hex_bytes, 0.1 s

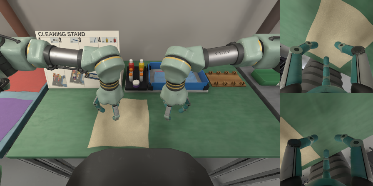R 134 443 297, 13 99 0, 49 -7 -87, 52, tips 0 -34 146, 29 17 146, -29 17 146. L -117 443 299, -12 99 0, 50 6 86, 52, tips 0 34 147, 29 -17 146, -30 -17 147. Base. Head 0 48. Camera 537, 0 75 67, 100 0 0

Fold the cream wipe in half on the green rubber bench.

7F78007FC7FC807800A328008008008008008008008008008057F88007FB7F9800A26800800800800800800800800800805918800800800
